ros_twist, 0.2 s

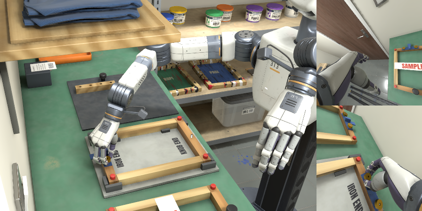R 697 -261 65, 0 0 -100, 95 32 0, 18, tips 15 30 124, 24 63 125, 6 63 125, -10 42 57, -22 41 51. L 611 254 412, 0 0 -100, -97 -24 0, 96, tips 15 12 123, 21 -106 124, 4 -106 125, -13 -107 122, -28 -104 102. Base. Camera 1209 550 924, -56 -62 -56, -76 65 5

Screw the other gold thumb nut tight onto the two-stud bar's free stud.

right_twist: {linear: {x: -0.001, y: -0.005, z: 0.001}, angular: {x: -0.01, y: 0.00, z: -1.62}}
right_gripper: {position: 0.003}
right_thumb: {thumb_x: 0.001, thumb_y: 0.016, thumb_z: -0.004}
right_index: {index_x: -0.002, index_y: -0.009, index_z: 0.000}
right_middle: {middle_x: 0.000, middle_y: -0.005, middle_z: 0.000}
right_ring: {ring_x: 0.002, ring_y: 0.010, ring_z: -0.002}
right_little: {little_x: 0.000, little_y: 0.000, little_z: 0.000}
left_twist: {linear: {x: 0.000, y: 0.000, z: 0.000}, angular: {x: 0.00, y: 0.00, z: 0.00}}
left_gripper: {position: 0.096}
left_thumb: {thumb_x: 0.000, thumb_y: 0.000, thumb_z: 0.000}
left_index: {index_x: 0.000, index_y: 0.000, index_z: 0.000}
left_middle: {middle_x: 0.000, middle_y: 0.000, middle_z: 0.000}
left_ring: {ring_x: 0.000, ring_y: 0.000, ring_z: 0.000}
left_little: {little_x: 0.000, little_y: 0.000, little_z: 0.000}
cmd_vel: {linear: {x: 0.000, y: 0.000}, angular: {z: 0.00}}
